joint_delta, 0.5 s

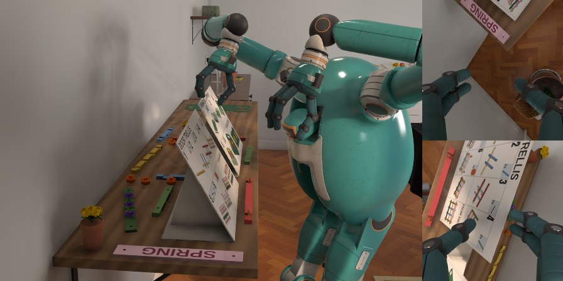R joints 118 68 -67 125 -82 85 -93, 410 -96 327, 40 14 -91, 92 -4 40, 49, tips 0 -33 145, 12 32 146, -12 32 146. L joints 135 104 -95 129 -82 87 -120, 400 339 329, 42 10 -90, -89 -14 -43, 64, tips 0 41 146, 12 -40 147, -12 -40 147. Torso joints 467. Base. Camera 944 1223 582, -36 -89 -27, -93 37 1

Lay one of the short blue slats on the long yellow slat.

R500499499498499500500501t500500500i500500500m500500500 L499500499498500499499500t500500500i500500499m500500499 B490435518
